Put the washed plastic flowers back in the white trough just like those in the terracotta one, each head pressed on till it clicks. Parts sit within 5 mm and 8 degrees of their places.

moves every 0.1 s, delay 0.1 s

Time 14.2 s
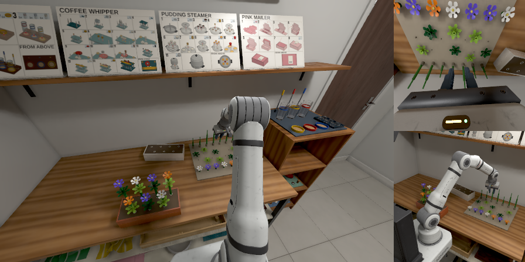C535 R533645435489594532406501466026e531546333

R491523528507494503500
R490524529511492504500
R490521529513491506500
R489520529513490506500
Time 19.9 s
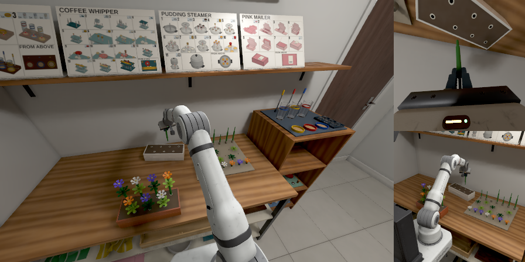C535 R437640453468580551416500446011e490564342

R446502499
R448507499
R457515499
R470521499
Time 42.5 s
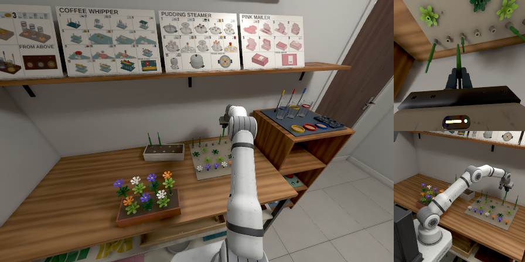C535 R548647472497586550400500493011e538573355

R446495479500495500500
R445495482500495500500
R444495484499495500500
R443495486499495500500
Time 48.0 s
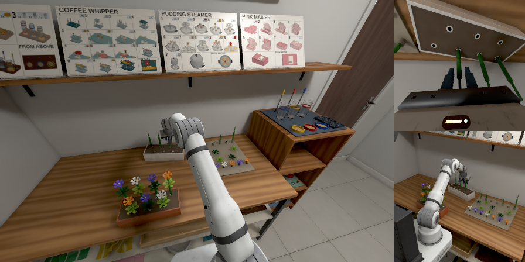C535 R441659450482587546406500465026e488571346

R516468474500501500500
R527468471501502500500
R538475473501503500500
R548488481501503500500
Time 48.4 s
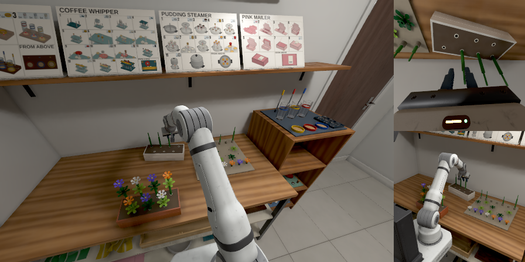C535 R450647440483586548406500466026e493557337

R553499489500504500500
R556506497500504500500
R557507502501505500500
R558507506502505500500
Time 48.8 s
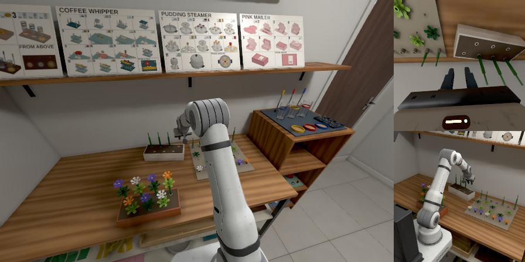C535 R472646436485585550404500472026e503547331

R558507508502505500500
R557507510502505500500
R557507511502506501500
R557507512502506500500
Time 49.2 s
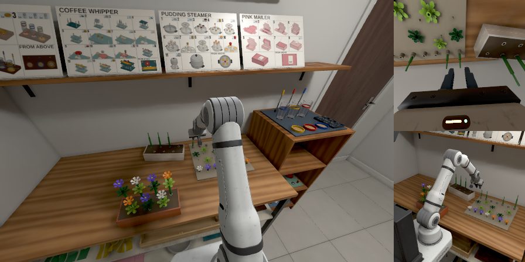C535 R496649440489584553402500479026e513546333

R557507514502506500500
R556507515502506500500
R556508515502505500500
R556507516502505500500
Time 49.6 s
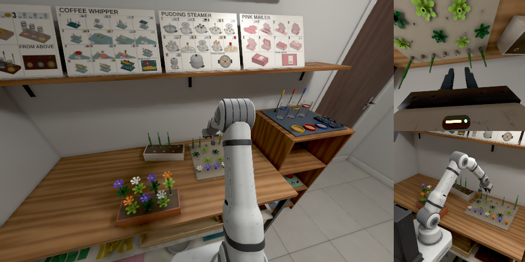C535 R520652445493582556401500487026e523549336

R556507517502506500500
R555507517502506500500
R554507517502505500500
R554507519502504500500
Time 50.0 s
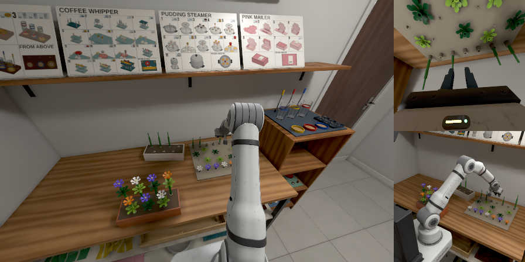C535 R543655452497581559400500495026e533554341

R554508521502504499500
R552510524502504499500
R548510527501504500500
R538511530501503500500
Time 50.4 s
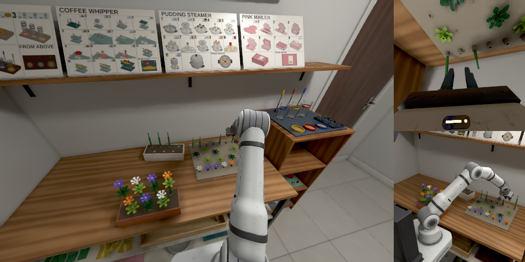C535 R565659462500579561400500500026e543563348

R528511529
R514509522
R506505514
R501502507
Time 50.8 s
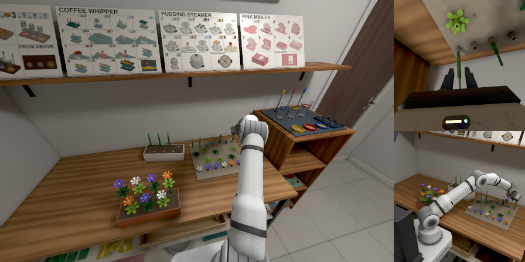C535 R575664472501579561400500502026e549577355

R500501504
hold
hold
R499499500
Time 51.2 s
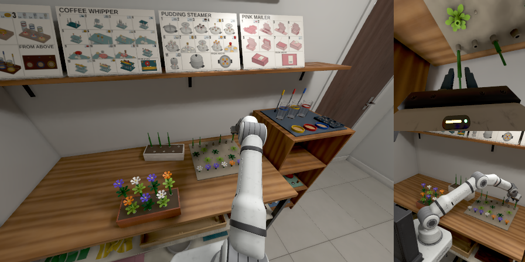C535 R575664474502579561400500502026e550580356

hold
hold
R501501502
R501503506
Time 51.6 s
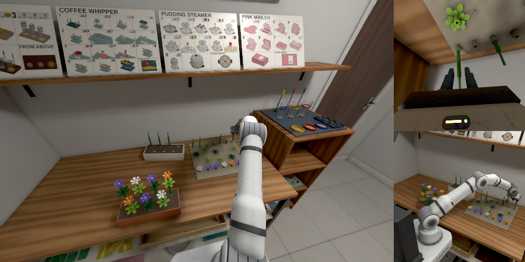C535 R575664474502579561400500502026e549580356

R501506511500501500500
R501507516
R501506516
R501504514
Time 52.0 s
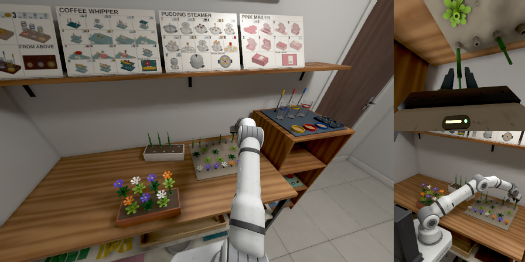C535 R575666479502579561400500503026e550586359

R500502510
R500501507
hold
R500499501
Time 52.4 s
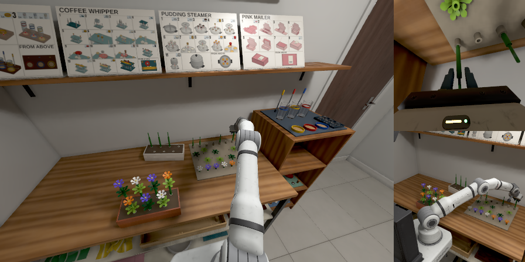C535 R575667483502579561400500503026e550593362

hold
R500500500500500500474
R500500500
hold
hold
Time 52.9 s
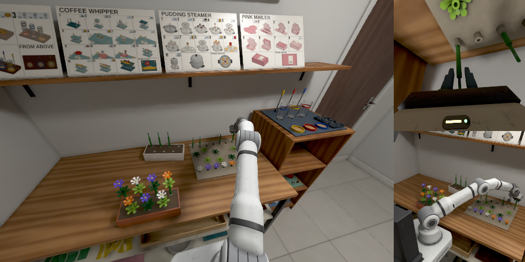C535 R575667483502579561400500503021e550594362

hold
hold
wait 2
R500492500
R500483500
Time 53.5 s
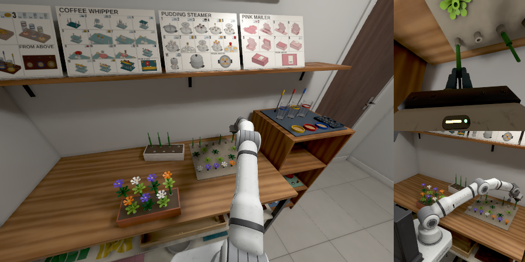C535 R575667483502579561400500503011e550594362

R499468498
R496458496
R486457490
R474467483
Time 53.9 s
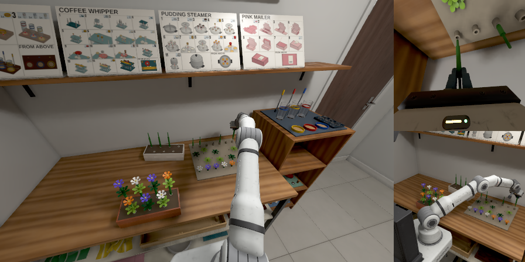C535 R575656483502579561400500503011e549587360

R462479476
R455489473
R450494474
R448495477
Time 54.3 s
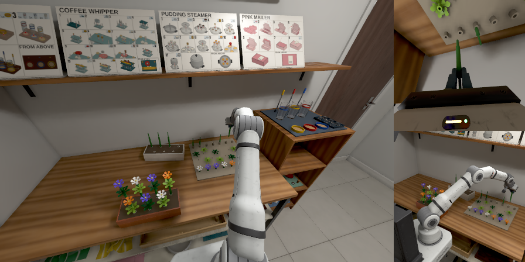C535 R561646474502579562400501503011e541569352

R447495480500499500500
R446495482
R445496484
R444496486
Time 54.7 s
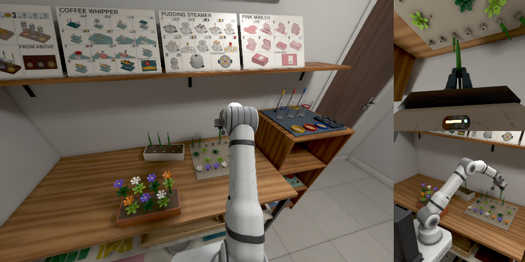C535 R539644465502579562400501502011e530558345

R444495488
R444495489
R444495489
R444495490500499501500
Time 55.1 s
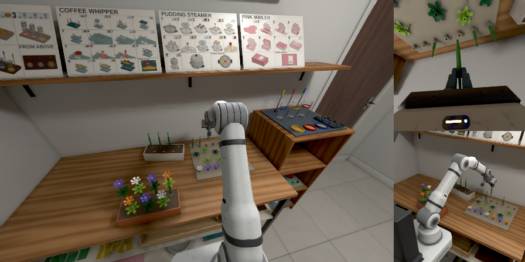C535 R515642460502579562400501502011e519553341

R444495491
R444495492
R443496492
R443498493
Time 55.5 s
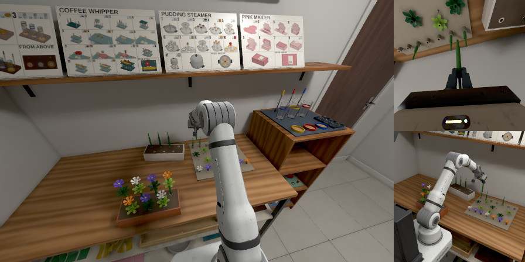C535 R492640456501579562400500502011e509552339

R444502493
R446507493
R455515494
R468521496
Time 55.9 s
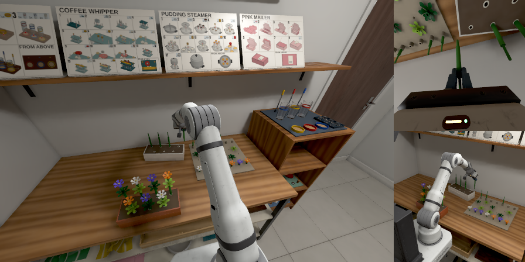C535 R468641453501579561400500502011e498555338

R483520498
R494513499
R499506499
R500503499
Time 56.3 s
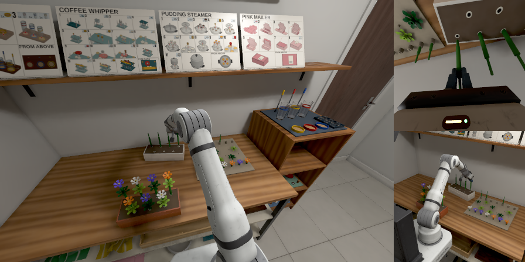C535 R459649452501579562400500501011e492560340

R500502500
hold
hold
hold
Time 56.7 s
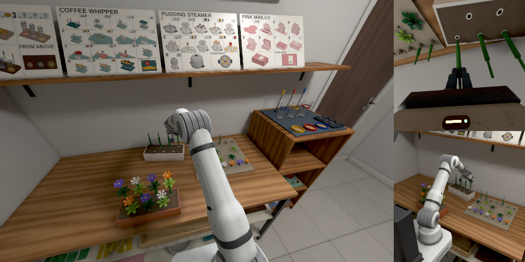C535 R459650452501579561400500501011e492560340

R500501500
R500502500
R500504500
R500504499
R500505499
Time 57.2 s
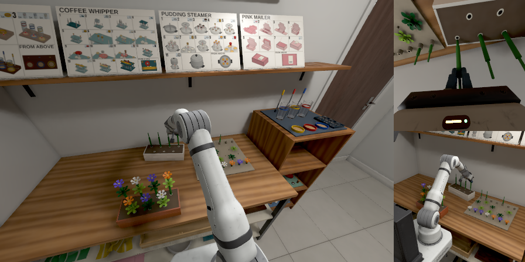C535 R459650452501579561400500501011e492561341

R500504500
R500505500
R500505500
R500504499
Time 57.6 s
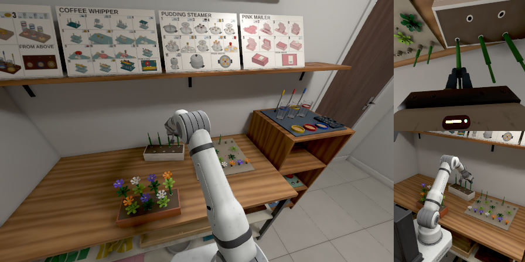C535 R459653452501579561400500501011e492562341

R500503500
R500502500
hold
hold
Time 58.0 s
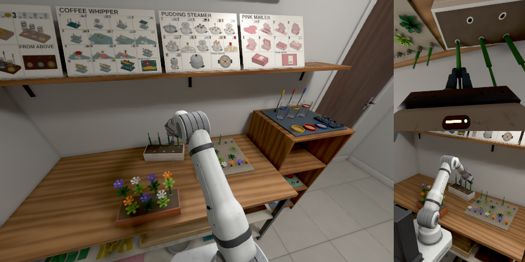C535 R459654452501579561400500501011e491562342

R501503500
R500507500
R500511500
R500512500
